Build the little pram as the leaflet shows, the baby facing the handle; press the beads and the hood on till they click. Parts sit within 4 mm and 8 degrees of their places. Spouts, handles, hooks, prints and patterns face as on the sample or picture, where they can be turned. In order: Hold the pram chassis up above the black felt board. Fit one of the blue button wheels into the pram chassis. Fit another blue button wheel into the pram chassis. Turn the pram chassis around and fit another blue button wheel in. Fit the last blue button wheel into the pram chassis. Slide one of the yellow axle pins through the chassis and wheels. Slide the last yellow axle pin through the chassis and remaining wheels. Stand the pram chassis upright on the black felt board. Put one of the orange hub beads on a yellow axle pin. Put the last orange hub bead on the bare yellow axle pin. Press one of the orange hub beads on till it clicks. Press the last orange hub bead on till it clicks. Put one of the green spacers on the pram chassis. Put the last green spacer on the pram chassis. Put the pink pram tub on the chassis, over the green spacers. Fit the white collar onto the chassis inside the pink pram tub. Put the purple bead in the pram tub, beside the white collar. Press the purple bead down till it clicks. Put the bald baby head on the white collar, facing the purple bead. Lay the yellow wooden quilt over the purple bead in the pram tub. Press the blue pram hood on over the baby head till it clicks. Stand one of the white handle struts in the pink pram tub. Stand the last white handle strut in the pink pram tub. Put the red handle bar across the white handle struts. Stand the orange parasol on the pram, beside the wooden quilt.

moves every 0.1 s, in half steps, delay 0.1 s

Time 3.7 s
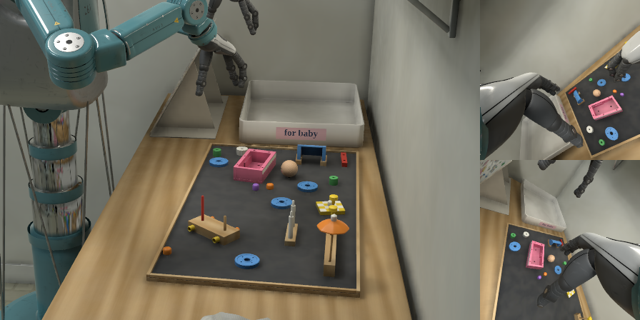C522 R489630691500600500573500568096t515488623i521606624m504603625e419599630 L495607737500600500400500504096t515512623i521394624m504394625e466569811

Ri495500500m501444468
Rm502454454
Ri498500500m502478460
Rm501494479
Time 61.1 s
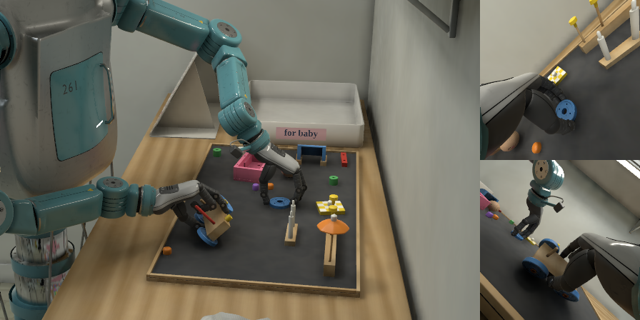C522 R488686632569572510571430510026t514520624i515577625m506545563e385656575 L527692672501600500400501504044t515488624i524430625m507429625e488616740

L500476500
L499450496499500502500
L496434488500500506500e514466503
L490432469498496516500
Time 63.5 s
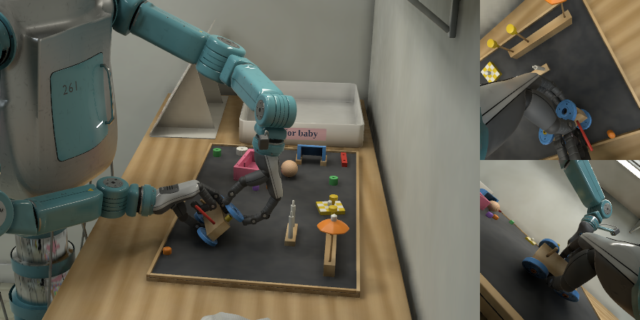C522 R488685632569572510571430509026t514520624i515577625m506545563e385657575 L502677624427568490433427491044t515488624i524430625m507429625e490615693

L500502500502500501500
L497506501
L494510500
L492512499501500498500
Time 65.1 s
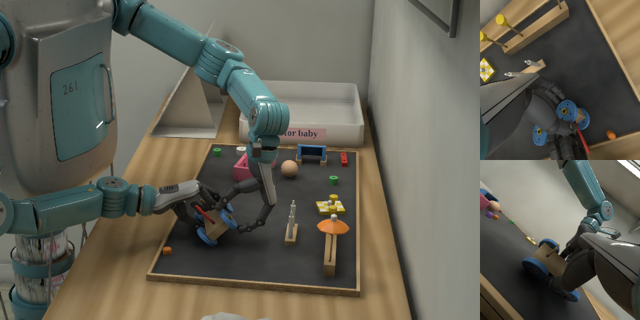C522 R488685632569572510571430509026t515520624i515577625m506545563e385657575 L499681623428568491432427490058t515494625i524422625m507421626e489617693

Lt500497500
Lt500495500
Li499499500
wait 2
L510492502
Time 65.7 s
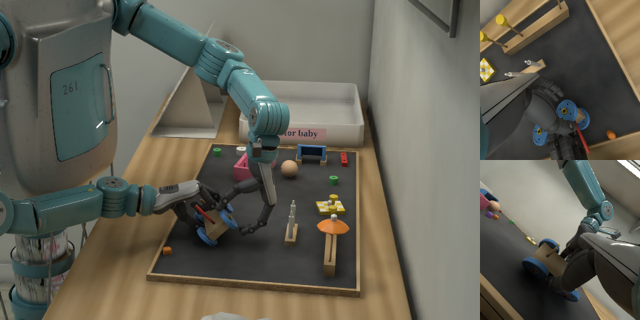C522 R488685632569572510571430509026t515520624i515577625m506545563e385657575 L499681623428568491432427490058t515490625i523417625m507417626e489617693

L522480504t500501500i500503500m500503500
L538460505499502496500i500508500m500509500e512468502
L552446508498504489500i500512500m500513500
L564440512497506478500i500512500m500512500
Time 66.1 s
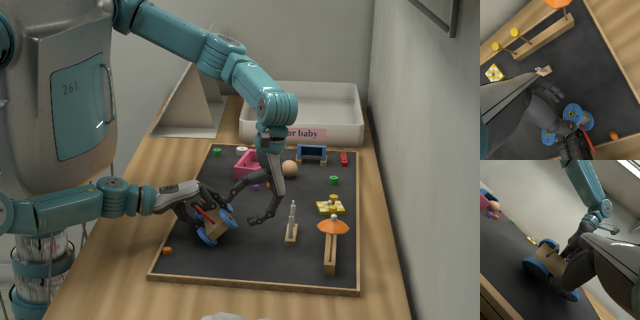C522 R488685632569572510571430509026t515520624i515577625m506545563e385656575 L506673625430571491429430491051t515491625i523424625m507425626e492611693

L567444516497508467500t500495500i500500499m500500499
L567452516498510463500t500499500i500501500m500502500
L567464516498510463500t500494500i500503500m500502500
L567474516498510463500t500490500i500503501
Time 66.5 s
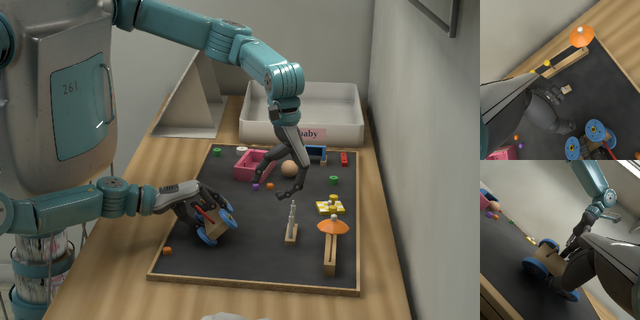C522 R488685632569572510571430509026t515520624i515577625m506545563e385656575 L522663628450587494413450498043t515488625i524429625m507430626e495604698

L566480517498510463500t500487500i500503500
L566484517500512464500t500496499m500502499
L567488516500512464500t501495499i500505499m500503499e507484517
L567492516502512465500t500499500i501500500m499500500
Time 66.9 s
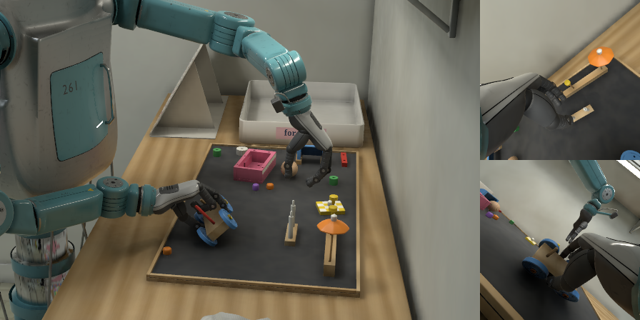C522 R488685632569572510571430509026t515520624i515577625m506545563e385656575 L537660632475597497403475506030t515478624i524433625m507433625e497601703

L565498515502512465500t500495500i500501500m500501500
L557516514503510467500t500492498i500502499m500502499
L545532512503508474500t500499500i500499500m500499500
L525534507501504485500t500501500
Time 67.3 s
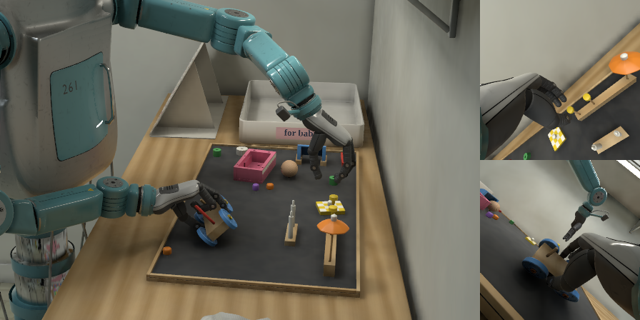C522 R488685632569572510571430510026t515520624i515577625m506545563e385656575 L550663635498600500401498513022t515472623i524434625m506434624e497602705

L510528502
L500516500
hold
L499500502500500500500
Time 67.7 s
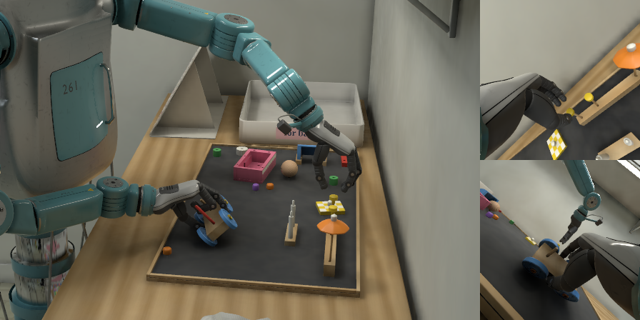C522 R488685632569572510571430509026t515520624i515577625m506545563e385656575 L551666635500600500401500513027t515474624i524432625m506433625e496604704

hold
hold
hold
L500514500
L500528500
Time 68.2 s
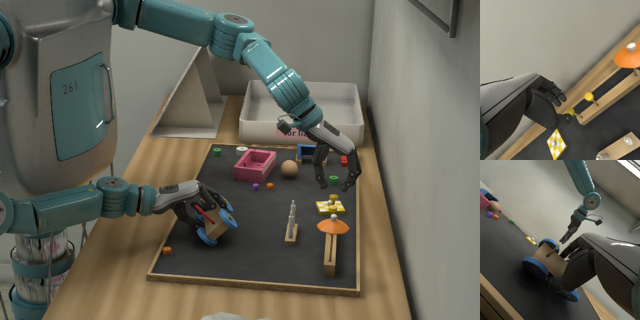C522 R488685632569572510571430510026t515520624i515577625m506545563e385656575 L551666635500600500401500514027t515474624i524432625m506433625e496605704

L500532500
L500524500
L500514500
hold
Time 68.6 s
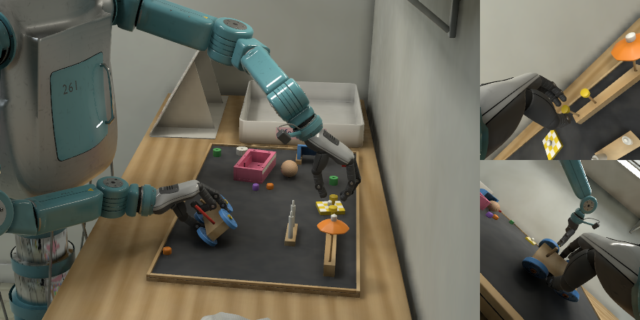C522 R488685632569572510571430509026t515520624i515577625m506545563e385656575 L551672635500600500401500514027t515474624i524432625m506433625e495607703

hold
Lt500498500i500502500m500502500
Lt500496500i500504500m500504500
Li500504500m500504500
Lt500497500i500504500m500504500
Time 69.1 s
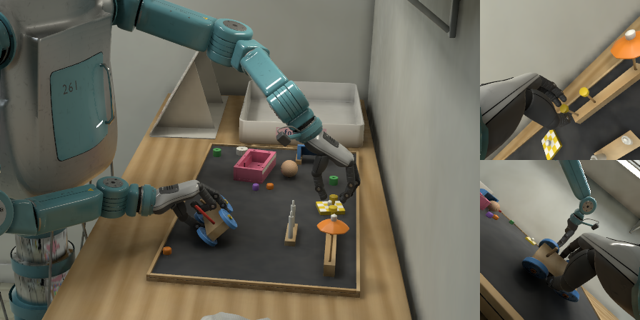C522 R488685632569572510571430510026t515520624i515577625m506545563e385656575 L551672635500600500401500514022t515472624i524435625m506435625e495608703

Lt500497500i500504500m500504500
Li500504500m500504500
Lt500497500i500505500m500505500
Lt500497500i500505500m500505500
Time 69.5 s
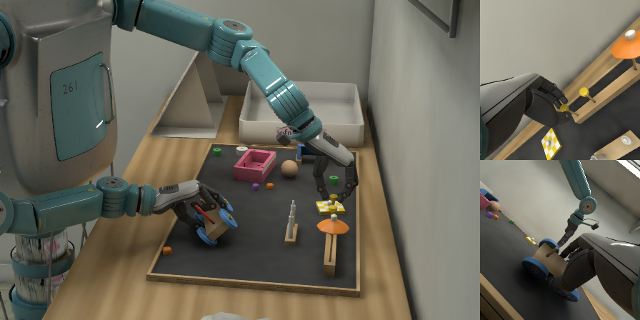C522 R488685632569572510571430510026t515520624i515577625m506545563e385656575 L551672635500600500401500514014t515469624i524440625m506440625e495608703

Lt500502500i500505500m500499500
Lt500499500i499501500m500501500
Lt500494499i499501499m500502499
Lt501491498i499501499m500504498
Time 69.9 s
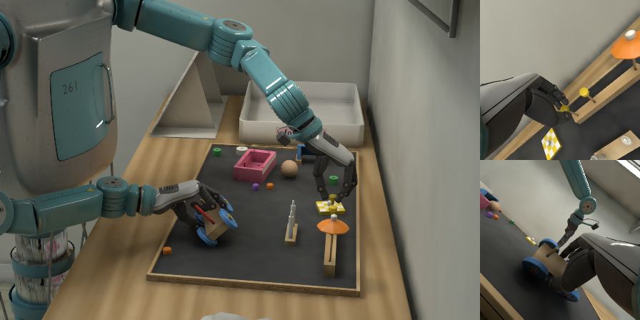C522 R488685632569572510571430510026t515520624i515577625m506545563e385656575 L551672635500600500401500514013t515470624i524443626m506441626e495608703

Lt501493498
Li500503499
Lt500494498
hold
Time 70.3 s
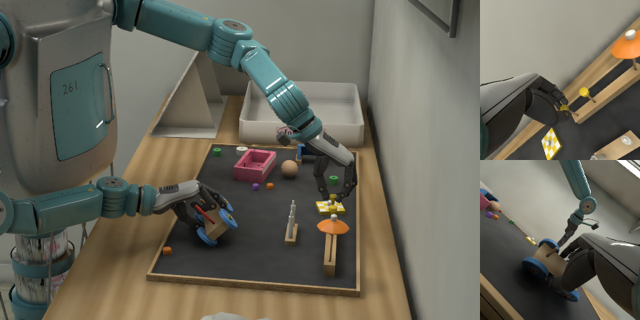C522 R488685632569572510571430510026t515520624i515577625m506545563e385656575 L551672635500600500401500514011t516468624i524442625m506441625e495608703

Lt500493498
L500498500i499503499m500504499
L500488500
L500474500
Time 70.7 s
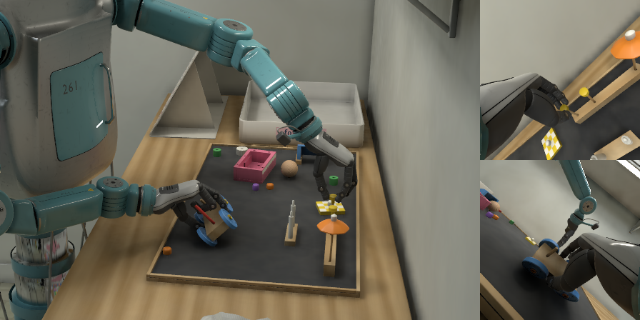C522 R488685632569572510571430510026t515520624i515577625m506545563e385656575 L551671635500600500401500514011t516468624i524443625m507441625e496607704

L498454499t500492498e510472508
L496440499501502504500e511462510
L485440495499504515500m499505498
L474450490495508526500
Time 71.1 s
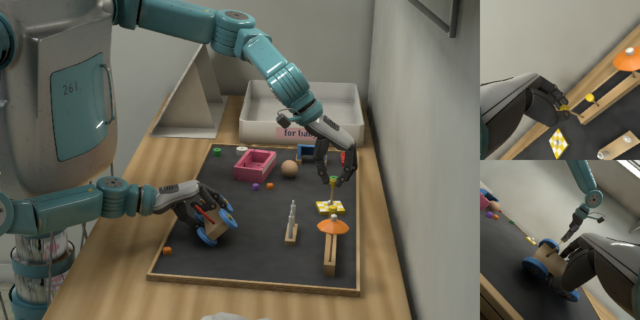C522 R488685632569572510571430509026t515520624i515577625m506545563e385657575 L549660635496600500401496515011t515467624i524443625m506441626e497601705

L468468488495510532500
L465486490495510537500i499504499
L464496487493510536500t500492498
L462502486492510535500t500491498
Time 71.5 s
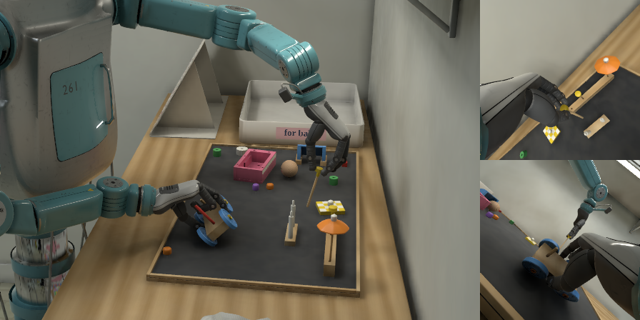C522 R488685632569572510571430509026t515520624i515577625m506545563e385657575 L542656633474596497406475522011t515467624i524443625m506441625e498599705

L462506486492510535500
L464506489492508535500
L464506489490508535500
L462506488490510535500
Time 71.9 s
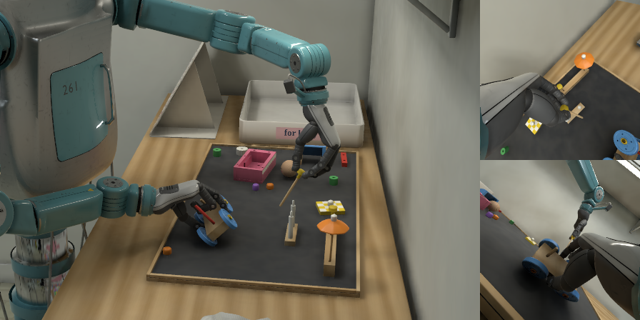C522 R488685632569572510571430509026t515520624i515577625m506545563e385657575 L533656630449586494417453530010t515467624i524443625m506441626e497601702

L460510488490508535500
L458512487490508533500
L457520489493506525500
L458526491495502515500
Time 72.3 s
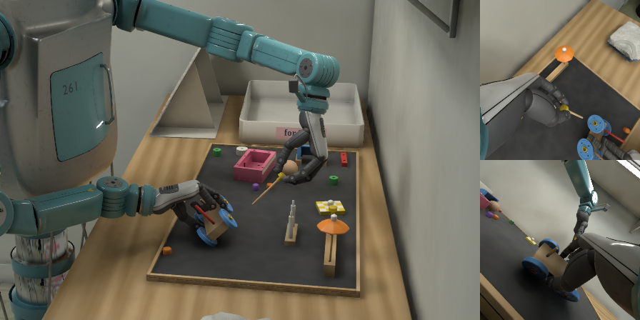C522 R488685632569572510571430509026t515520624i515577625m506545563e385657575 L522658626428569491434437540010t515467624i524443625m506441626e495606697

L470524495
L484516498499500502500
L492508499
hold
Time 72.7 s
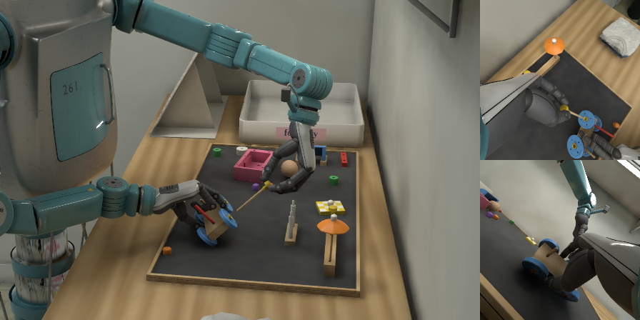C522 R488685632569572510571430509026t515520624i515577625m506545563e385657575 L517662626426567491436435541010t515467624i524443625m506441626e494609699

hold
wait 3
L498502499
L494506498
L488510498501500498500e501500509
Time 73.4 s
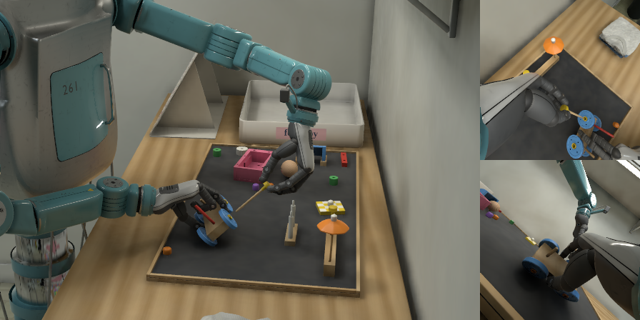C522 R488685632569572510571430509026t515520624i515577625m506545563e385657575 L517662626426567491436435541010t515467624i524443625m506441626e494609700

L484512496
L486510497
L486512497
L479520499
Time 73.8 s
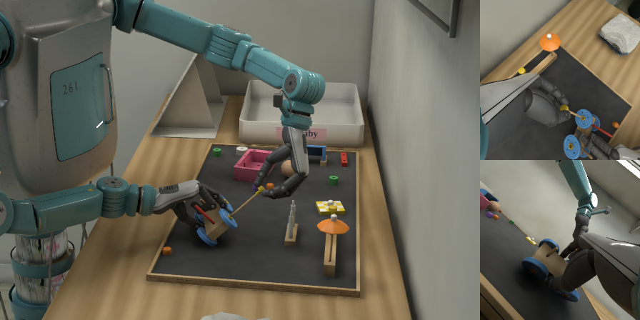C522 R488685632569572510571430510026t515520624i515577625m506545563e385657575 L514665625427568491435436541010t515467624i524443625m506441626e494610701

L469528497
L465532496
L465532496
L467532497
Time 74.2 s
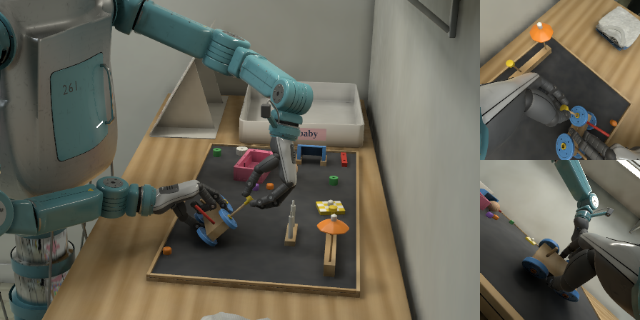C522 R488685632569572510571430509026t515520624i515577625m506545563e385657575 L506671624427568491435436541010t515467624i524443625m506441626e493615704

L468530495
L472526496
L478520496
L485514499
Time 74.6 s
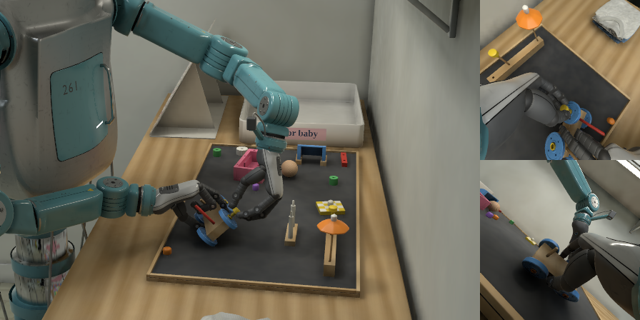C522 R488685632569572510571430510026t515520624i515577625m506545563e385657575 L500677624427568491435436541010t515467624i524443625m506441626e492618705

L492508499t500494498i500503499m500504498
L496504499t500498499i500501499m500501499
L500502500t500501500i500499500m500499500
L500502500t500501500i500498500m500499500
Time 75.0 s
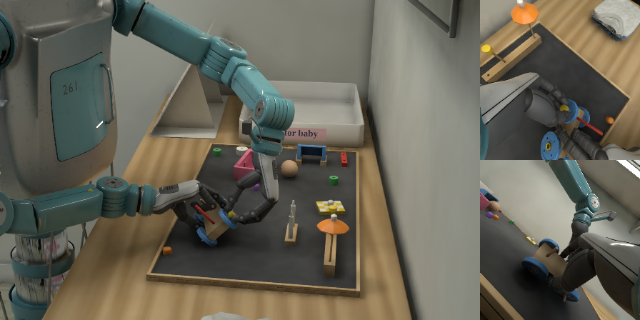C522 R488685632569572510571430509026t515520624i515577625m506545563e385657575 L499678623427568491435436541012t515468624i524442625m506441625e491619705

Lt500502500i500498500m500498500
Lt500502500i500497500m500497500
Lt500505500i500493500m500493500
Lt500505500i500492500m500493500
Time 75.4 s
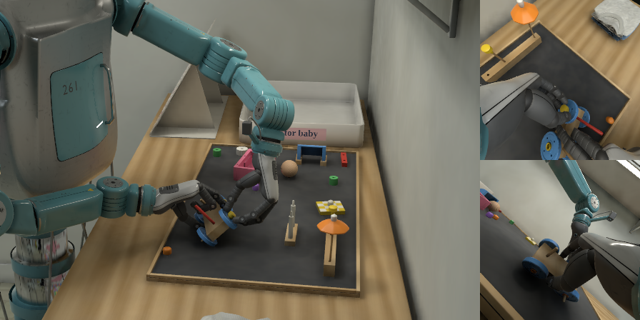C522 R488685632569572510571430509026t515520624i515577625m506545563e385657575 L499678623427568491435436541019t515471624i524438625m506437625e491619705

Lt500503500
hold
hold
hold
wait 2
